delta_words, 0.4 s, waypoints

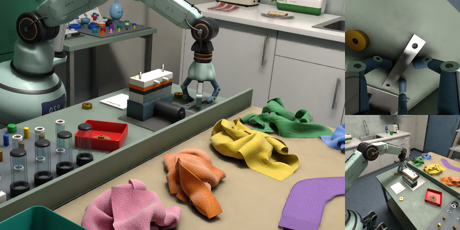R 126 567 1586, 1 100 -1, 81 -1 -58, 48, tips 0 -32 133, 28 16 133, -27 16 133. Base. Camera 570, 2 36 93, 100 -6 0

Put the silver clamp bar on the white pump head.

R down 3 tipaway 0 close 17t500510499i492495499m507495499 B500500500
